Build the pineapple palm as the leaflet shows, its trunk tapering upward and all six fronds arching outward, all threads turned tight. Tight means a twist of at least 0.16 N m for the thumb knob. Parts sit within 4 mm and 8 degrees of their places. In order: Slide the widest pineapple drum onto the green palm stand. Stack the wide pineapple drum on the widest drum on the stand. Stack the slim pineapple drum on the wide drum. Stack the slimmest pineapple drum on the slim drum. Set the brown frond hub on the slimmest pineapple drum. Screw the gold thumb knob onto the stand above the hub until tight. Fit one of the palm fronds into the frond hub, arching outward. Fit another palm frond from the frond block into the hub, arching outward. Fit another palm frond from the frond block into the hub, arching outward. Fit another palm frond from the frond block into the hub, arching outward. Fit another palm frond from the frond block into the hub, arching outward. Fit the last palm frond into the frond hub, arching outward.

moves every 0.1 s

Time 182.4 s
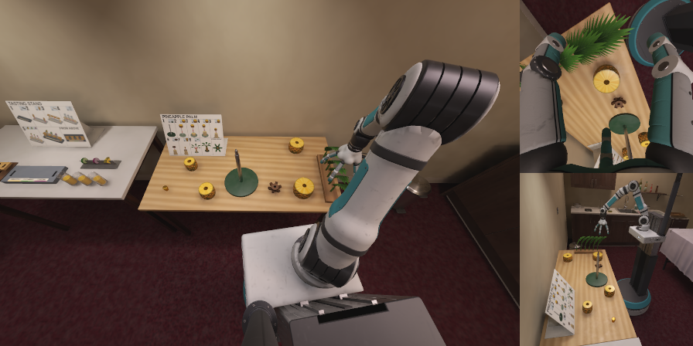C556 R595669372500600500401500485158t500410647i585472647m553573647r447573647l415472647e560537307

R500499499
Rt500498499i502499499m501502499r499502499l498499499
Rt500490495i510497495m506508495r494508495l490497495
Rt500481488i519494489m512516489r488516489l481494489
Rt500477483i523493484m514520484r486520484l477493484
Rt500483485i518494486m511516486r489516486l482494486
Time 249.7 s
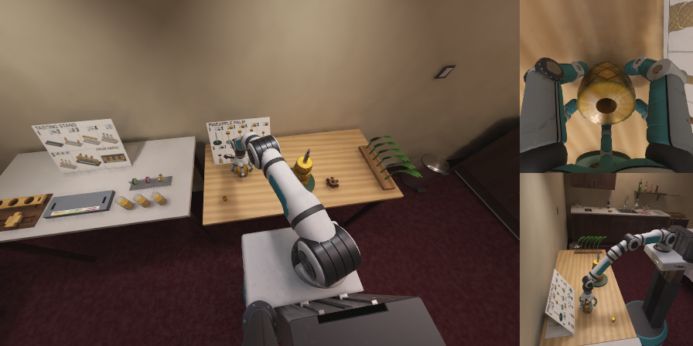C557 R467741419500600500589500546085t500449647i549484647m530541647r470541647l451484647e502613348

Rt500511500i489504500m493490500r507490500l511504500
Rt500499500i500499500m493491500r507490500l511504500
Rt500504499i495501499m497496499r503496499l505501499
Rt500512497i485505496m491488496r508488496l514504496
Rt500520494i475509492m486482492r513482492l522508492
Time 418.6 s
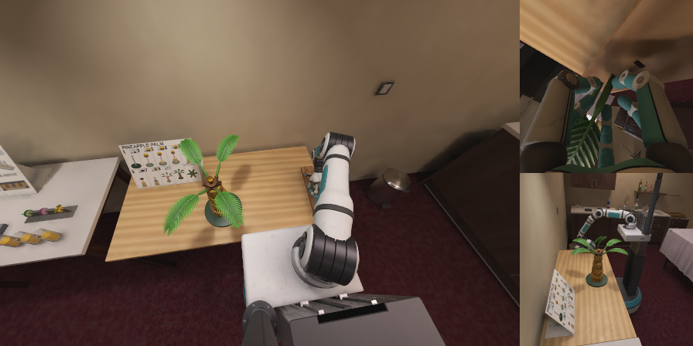C557 R587738369507572431597479487035t500474646i526492646m515521647r485521647l475491646e565613353

Rt500504500i496502500m497496500r503495500
Rt500504500i496502500m497496500r503495500l504502500
Rt500504500i496502500m497496500r503495500l504502500
Rt500504500i496501500m497496500r503495500l504502500
R500499499t500504500i495501500m497496499r503495499l504502500
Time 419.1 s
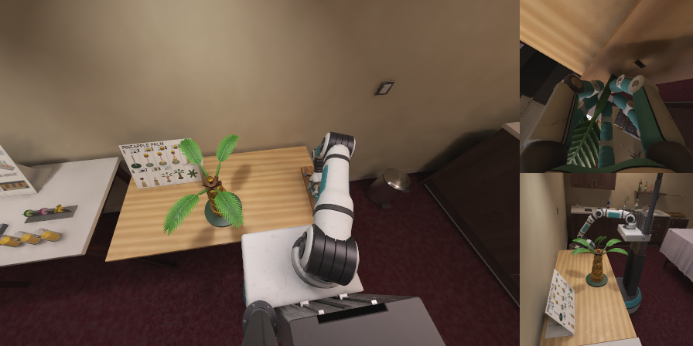C557 R587738369507572431597479487021t500481646i519494646m511515647r490515647l480493646e565613353

Rt500504500i495501500m497496499r503495499l504502500
Rt500504500i495501500m497496500r500499499l504502500
Rt500504500i495502500m497497500l500501500
Rt500504500i500500499m497496500
Rt500504500i500500499m497496500l500500499
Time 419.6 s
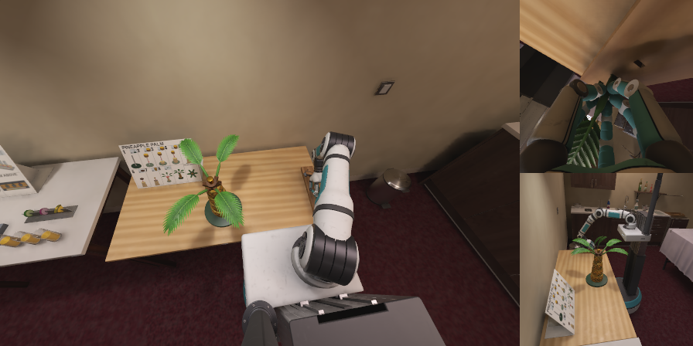C557 R587738370507572431597479487012t500487647i515495647m507510647r490514647l482494647e565612353

Rt500499500m498497500
Rt500505497i490503496m495493495r505492495l510503495
Rt500512492i482506490m490486488r511485489l519507489
Rt500517489i476508484m486482482r514480485l525509484
Rm487482484l523509485
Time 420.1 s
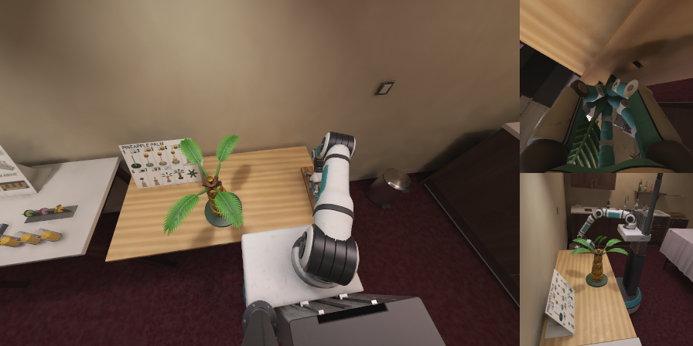C557 R587738369507572431597479487007t500489645i512496646m505508646r492513646l484494646e565612353

Rt500515491i478507485r512481486
hold
hold
R500499500i480506486l522510485
R500498502
R499496504
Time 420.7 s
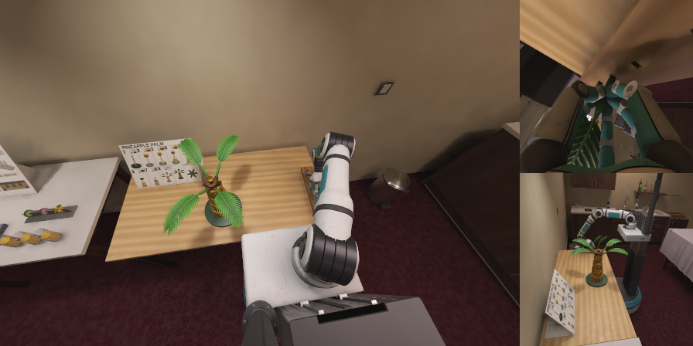C557 R587738370507572431597479487007t500490645i510497644m504508646r492513646l484494646e565613353

R499493504
R500486503i481505487m489481484r511480485l522510485
R500479501
R500475499500499500500
R499472499500498500500
